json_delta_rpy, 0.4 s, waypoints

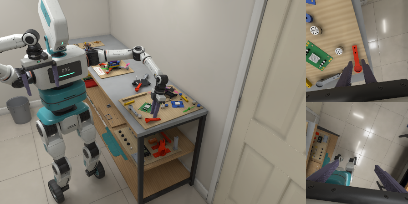R 318 -194 403, 0 0 -100, 0 -100 0, 128. L 498 401 69, -6 -18 -98, 94 -33 0, 32. Base. Camera 1452 -514 1020, -61 58 -54, 67 74 3

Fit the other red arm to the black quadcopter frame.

{"right": {"position": {"x": 0.1, "y": 0.0, "z": 0.0}}, "left": {"position": {"x": -2.6, "y": -5.1, "z": -37.6}, "rotation": {"roll": 0.0, "pitch": 0.0, "yaw": -0.1}}}
